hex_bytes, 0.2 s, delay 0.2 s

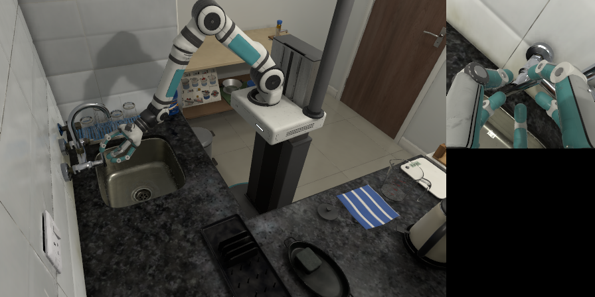R -401 776 839, -68 39 -62, -52 33 78, 42, tips 0 -29 147, 30 -12 148, 17 24 146, -18 24 147, -28 -9 147. Base. Camera 1804, 3 66 75, 100 -5 0

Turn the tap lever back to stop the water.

83081E5D26966BA5A88E28007AF80184A7E780883484B8007CB83F8007AD7F0800800800800
